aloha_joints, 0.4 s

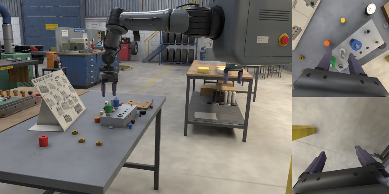R joints 101 43 -116 93 -71 7 139, 518 -289 205, 0 0 -100, 0 100 0, 94. L joints 95 54 -120 67 -65 11 -65, 542 508 158, 4 1 -100, 17 -99 0, 52. Torso joints 538. Base. Camera -891 730 485, 93 -29 -23, -29 -96 2
[1.654, 0.945, -2.086, 1.171, -1.135, 0.199, -1.137, 0.56, 1.764, 0.755, -2.026, 1.624, -1.242, 0.124, 2.429, 1.00, 0.538, 0.000, 0.000, 0.000]

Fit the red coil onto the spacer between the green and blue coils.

[1.671, 1.259, -2.092, 1.319, -1.063, 0.101, -1.246, 0.56, 1.764, 0.754, -2.026, 1.624, -1.243, 0.124, 2.429, 1.00, 0.538, 0.000, 0.000, 0.000]
